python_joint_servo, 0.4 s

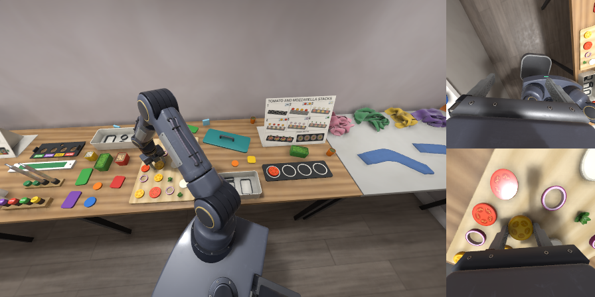R joints 18 48 -7 86 -21 41 18, 499 -374 791, -1 0 -100, -42 -91 0, 54. L joints 68 -14 65 81 -8 103 -5, 335 271 1249, 0 0 -100, 0 -100 0, 110. Torso joints 517. Base. Head -70 52. Camera -2 -71 1524, 21 -58 -79, -94 -34 0
right.servo_j([0.313, 0.838, -0.117, 1.505, -0.369, 0.707, 0.322])
right.gripper.move(0.054)
left.servo_j([1.188, -0.237, 1.143, 1.421, -0.138, 1.799, -0.086])
left.gripper.move(0.110)
torso.move(0.517)
base.move(0.000, 0.000, 0.000)
head.move(-1.224, 0.907)

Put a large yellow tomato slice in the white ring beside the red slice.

right.servo_j([0.305, 0.787, -0.116, 1.529, -0.365, 0.735, 0.316])
right.gripper.move(0.053)
left.servo_j([1.186, -0.238, 1.141, 1.421, -0.137, 1.800, -0.087])
head.move(-1.222, 0.906)
